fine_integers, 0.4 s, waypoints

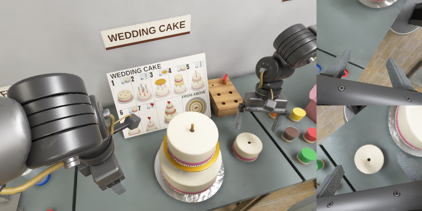R 340 -290 171, -24 20 -95, 64 77 1, 106. L 398 175 284, 0 0 -100, -100 4 0, 71. Base. Camera 189 139 704, 60 -29 -75, -51 -86 -8
33978,-28989,17149,-9569,-26708,-1619,10591,39769,17518,28400,-21782,22623,-42,7119,0,0,0

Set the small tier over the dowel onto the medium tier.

33517,-29618,9592,-8148,-27311,-1327,10991,39790,17533,28370,-21784,22628,-30,7119,-14,0,-1
